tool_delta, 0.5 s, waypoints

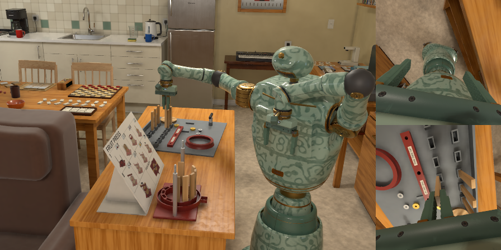R -107 659 2053, -1 100 0, -97 -1 24, 9. L 365 605 1411, 0 100 0, -70 0 71, 110. Base. Camera 832, 1 35 94, 100 -2 0

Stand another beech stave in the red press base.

R590431475500500536491 L500500500 B500500500
